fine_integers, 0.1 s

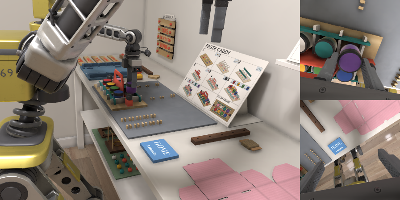R 420 -200 407, 0 0 -100, -19 -98 0, 110. L 334 351 100, 0 0 -100, 19 -98 0, 47. Base. Camera 131 -798 487, 23 90 -37, 97 -23 6
41988,-19987,40744,-31242,2995,34,11000,33376,35100,10033,31254,3052,-20,4726,0,0,0

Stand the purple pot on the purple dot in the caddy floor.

41966,-19992,40754,-31245,2994,29,11000,33348,35079,9939,31273,3078,33,4503,-16,2,1
